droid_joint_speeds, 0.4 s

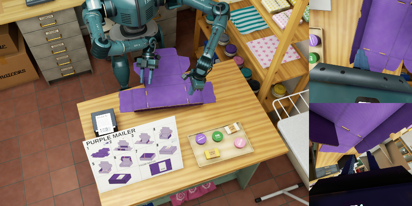R joints 98 5 -116 118 54 -102 -20, 417 -47 994, 69 -32 -65, 59 77 24, 37. L joints 98 35 -109 78 111 -64 -61, 559 156 996, 6 -29 -96, -99 13 -10, 0. Torso joints 453. Base. Camera 1464 -265 2442, -52 13 -84, 29 96 -3

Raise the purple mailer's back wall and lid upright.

[0.12, -0.50, -0.61, 0.41, -0.46, -0.28, 0.04, 0.66, -0.04, -0.28, -0.05, -0.67, -0.12, -0.10, -0.30, 1.00, 0.001, 0.000, 0.000, 0.000]
